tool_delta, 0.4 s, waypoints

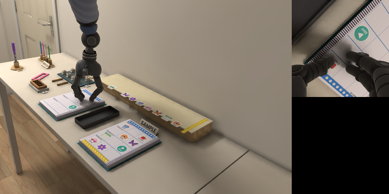R -240 541 1066, -10 99 -6, -99 -9 7, 22, tips 0 -24 177, 15 19 178, -15 23 178. Camera 530, 2 44 90, 100 -5 0

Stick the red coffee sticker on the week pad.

R500499504498501500496t500502500i500500500m500498500
